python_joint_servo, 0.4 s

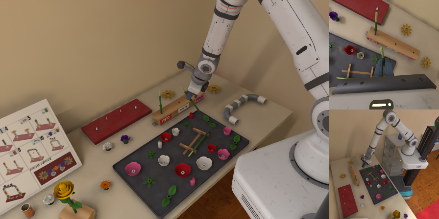R joints -10 45 115 -40 -7 1, 613 116 883, 40 15 -90, 72 -66 21, 6. Torso joints 596. Base. Camera -202 500 1553, 73 -24 -63, -36 -93 -6
arm.servo_j([-0.175, 0.790, 2.010, -0.691, -0.126, 0.010])
arm.gripper.move(0.006)
torso.move(0.596)
base.move(0.000, 0.000, 0.000)

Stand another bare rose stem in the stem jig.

arm.servo_j([-0.110, 0.808, 1.996, -0.561, -0.325, 0.068])
arm.gripper.move(0.000)
